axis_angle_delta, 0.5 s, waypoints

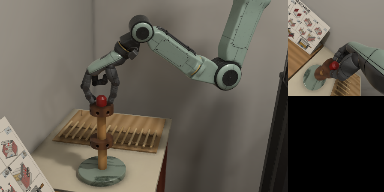R 553 201 290, 0 -1 -100, 100 9 0, 40, tips 19 26 149, 31 85 150, 8 86 150, -13 48 77. Camera 246 1213 712, 15 -92 -36, -98 -17 3

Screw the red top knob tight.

position: 0.0 0.0 0.0; rotation: 0.01 0.00 1.00 42.8; gripper: 4.0; thumb: 0.0 0.0 0.0; index: 0.0 0.0 0.0; middle: 0.1 0.0 0.0; ring: 0.0 0.0 0.2
